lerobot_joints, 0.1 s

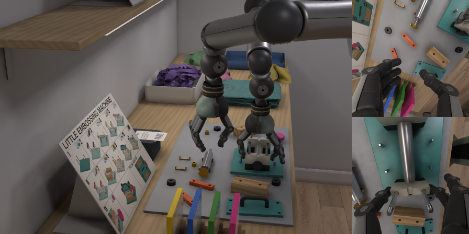R joints 85 -5 -117 95 -65 -6 8, 383 70 75, -1 -1 -100, -100 -1 1, 75, tips 0 -48 145, 23 78 145, 0 45 147, -23 78 145. L joints 97 44 -110 104 -74 0 170, 514 248 184, 1 0 -100, -93 -36 -2, 39, tips 0 29 145, 23 -28 147, 0 -28 147, -23 -28 147. Torso joints 879. Base. Camera 337 1568 765, 19 -92 -35, -98 -21 -1
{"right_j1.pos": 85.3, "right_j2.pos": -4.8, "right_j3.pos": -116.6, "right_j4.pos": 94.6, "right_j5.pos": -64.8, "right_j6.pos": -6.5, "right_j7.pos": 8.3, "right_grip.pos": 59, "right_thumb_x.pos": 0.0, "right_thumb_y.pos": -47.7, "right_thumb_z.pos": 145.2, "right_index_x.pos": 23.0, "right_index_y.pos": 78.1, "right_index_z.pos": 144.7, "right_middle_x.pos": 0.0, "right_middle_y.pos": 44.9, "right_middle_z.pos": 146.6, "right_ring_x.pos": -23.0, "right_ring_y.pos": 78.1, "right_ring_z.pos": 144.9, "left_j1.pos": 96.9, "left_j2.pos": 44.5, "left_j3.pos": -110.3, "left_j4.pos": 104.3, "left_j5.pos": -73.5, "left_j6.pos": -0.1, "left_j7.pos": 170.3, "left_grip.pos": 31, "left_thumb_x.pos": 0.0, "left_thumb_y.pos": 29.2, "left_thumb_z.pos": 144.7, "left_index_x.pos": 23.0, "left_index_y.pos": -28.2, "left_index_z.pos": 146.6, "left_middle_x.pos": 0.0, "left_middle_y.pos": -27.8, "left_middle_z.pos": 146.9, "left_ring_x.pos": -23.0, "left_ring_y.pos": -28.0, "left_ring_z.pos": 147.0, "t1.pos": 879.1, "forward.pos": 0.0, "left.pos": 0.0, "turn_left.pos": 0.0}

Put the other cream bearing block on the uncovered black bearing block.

{"right_j1.pos": 85.4, "right_j2.pos": -4.7, "right_j3.pos": -116.6, "right_j4.pos": 94.9, "right_j5.pos": -64.9, "right_j6.pos": -6.6, "right_j7.pos": 8.5, "right_grip.pos": 60, "right_thumb_x.pos": 0.0, "right_thumb_y.pos": -48.3, "right_thumb_z.pos": 145.0, "right_index_x.pos": 23.0, "right_index_y.pos": 78.2, "right_index_z.pos": 144.6, "right_middle_x.pos": 0.0, "right_middle_y.pos": 45.7, "right_middle_z.pos": 146.6, "right_ring_x.pos": -23.0, "right_ring_y.pos": 79.7, "right_ring_z.pos": 144.8, "left_j1.pos": 101.5, "left_j2.pos": 42.7, "left_j3.pos": -112.8, "left_j4.pos": 105.8, "left_j5.pos": -73.1, "left_j6.pos": 2.4, "left_j7.pos": 161.3, "left_grip.pos": 33, "left_thumb_x.pos": 0.0, "left_thumb_y.pos": 30.2, "left_thumb_z.pos": 144.7, "left_index_x.pos": 23.0, "left_index_y.pos": -29.0, "left_index_z.pos": 146.6, "left_middle_x.pos": 0.0, "left_middle_y.pos": -29.2, "left_middle_z.pos": 146.9, "left_ring_x.pos": -23.0, "left_ring_y.pos": -29.3, "left_ring_z.pos": 147.0, "t1.pos": 877.4, "forward.pos": 0.1, "left.pos": 0.1, "turn_left.pos": 0.0}
